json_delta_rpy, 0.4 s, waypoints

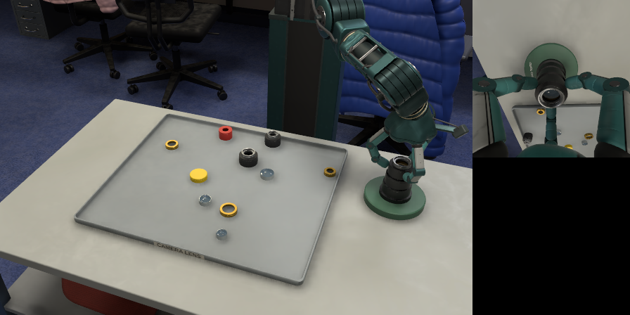R 465 337 86, 0 0 -100, 84 -54 0, 49, tips 0 -32 138, 28 16 138, -28 16 138. Base. Camera 1368 308 755, -75 -28 -60, -34 94 -1

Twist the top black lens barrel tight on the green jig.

{"arm": {"position": {"x": -0.5, "y": 0.7, "z": -0.9}, "rotation": {"roll": -0.2, "pitch": 0.1, "yaw": -42.2}, "grip": 0.21, "thumb": {"thumb_x": 0.0, "thumb_y": 4.7, "thumb_z": 1.3}, "index": {"index_x": -9.9, "index_y": -5.5, "index_z": -4.8}, "middle": {"middle_x": 9.7, "middle_y": -5.6, "middle_z": -5.0}}}
